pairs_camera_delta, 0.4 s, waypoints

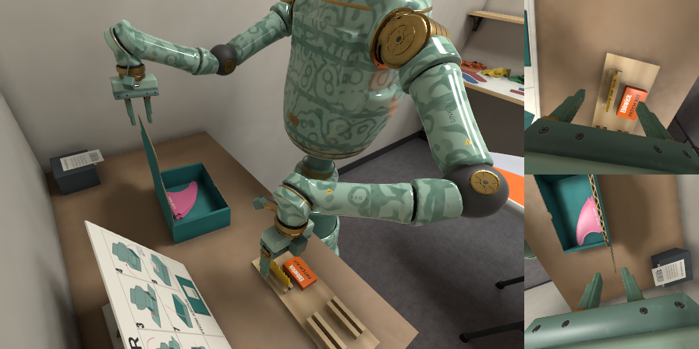R -350 -160 792, -7 80 59, -87 24 -44, 34. L 45 204 648, -10 78 61, 79 -31 52, 90. Base. Camera 1422, 8 -78 -62

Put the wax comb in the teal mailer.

R: position x=+0 y=+0 z=+0 | L: position x=-6 y=+24 z=+18 rotation rx=+0.4 ry=-0.1 rz=-0.6 grip=-39 | base forward=+0 left=+0 turn_left=+0.0
